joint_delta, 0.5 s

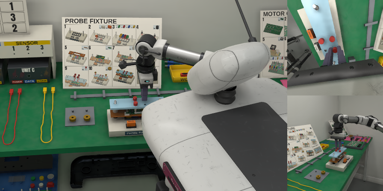R joints 57 107 -81 105 -71 94 -25, 713 -12 112, 0 0 -100, 97 -26 0, 15. Torso joints 506. Camera -642 568 1205, 74 -32 -60, -37 -93 3

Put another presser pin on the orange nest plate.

R501497496503496496500496
